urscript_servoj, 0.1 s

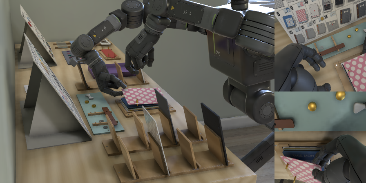R joints 107 21 -117 63 -35 89 -105, 481 -54 54, -76 61 -24, 10 -25 -96, 6, tips 15 35 124, 24 56 126, 7 56 126, -10 42 57, -22 41 51. L joints 123 49 -94 113 98 -74 75, 459 120 185, -29 -34 -89, -95 -2 31, 34, tips 15 -22 124, 24 -71 125, 6 -71 126, -10 -40 66, -21 -39 60. Torso joints 190. Base. Camera 825 1295 531, -27 -90 -33, -96 29 0
servoj([1.8620, 0.3600, -2.0407, 1.0981, -0.6071, 1.5501, -1.8382]) # right
rq_move(239) # right
set_thumb([0.015, 0.035, 0.124]) # right
set_index([0.024, 0.056, 0.126]) # right
set_middle([0.007, 0.056, 0.126]) # right
set_ring([-0.010, 0.042, 0.057]) # right
set_little([-0.022, 0.041, 0.051]) # right
servoj([2.1433, 0.8612, -1.6461, 1.9670, 1.7148, -1.2909, 1.3138]) # left
rq_move(165) # left
set_thumb([0.015, -0.022, 0.124]) # left
set_index([0.024, -0.071, 0.125]) # left
set_middle([0.006, -0.071, 0.126]) # left
set_ring([-0.010, -0.040, 0.066]) # left
set_little([-0.021, -0.039, 0.060]) # left
set_torso([0.190])
set_base([0.000, 0.000, 0.0000])

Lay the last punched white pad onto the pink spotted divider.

servoj([1.8826, 0.3559, -2.0274, 1.0307, -0.6083, 1.6168, -1.8604]) # right
rq_move(184) # right
set_thumb([0.015, 0.026, 0.125]) # right
set_index([0.023, 0.067, 0.126]) # right
set_middle([0.007, 0.068, 0.125]) # right
set_ring([-0.010, 0.040, 0.064]) # right
set_little([-0.021, 0.039, 0.057]) # right
set_ring([-0.010, -0.041, 0.066]) # left
set_base([0.000, 0.000, -0.0002])
